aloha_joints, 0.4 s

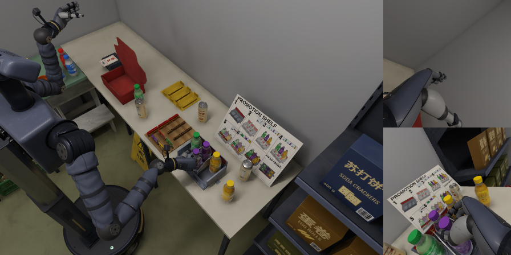R joints -28 39 9 117 -23 -40 142, 475 -452 166, 88 21 -42, 23 -97 0, 16, tips 15 25 124, 15 66 125, 6 45 63, -10 42 56, -22 42 51. L joints 41 24 9 134 8 -85 103, 547 330 606, 92 -40 5, -40 -92 -1, 96, tips 15 12 123, 21 -106 124, 4 -106 125, -13 -107 122, -28 -104 102. Torso joints 821. Base. Camera -70 -867 1272, 47 38 -80, 62 -78 -1
[0.710, 0.416, 0.154, 2.345, 0.147, -1.483, 1.795, 1.00, 0.015, 0.012, 0.123, 0.021, -0.106, 0.124, 0.004, -0.106, 0.125, -0.013, -0.107, 0.122, -0.028, -0.104, 0.102, -0.494, 0.676, 0.158, 2.046, -0.393, -0.703, 2.476, 0.16, 0.015, 0.025, 0.124, 0.015, 0.066, 0.125, 0.006, 0.045, 0.063, -0.010, 0.042, 0.056, -0.022, 0.042, 0.051, 0.821, 0.000, 0.000, 0.000]

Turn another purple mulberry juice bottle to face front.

[0.707, 0.416, 0.158, 2.346, 0.149, -1.481, 1.795, 1.00, 0.015, 0.012, 0.123, 0.021, -0.106, 0.124, 0.004, -0.106, 0.125, -0.013, -0.107, 0.122, -0.028, -0.104, 0.102, -0.349, 0.490, 0.083, 2.077, -0.569, -0.998, 2.452, 0.01, 0.017, 0.042, 0.119, 0.017, 0.050, 0.121, 0.006, 0.045, 0.063, -0.011, 0.043, 0.056, -0.021, 0.041, 0.051, 0.822, 0.000, 0.000, 0.000]
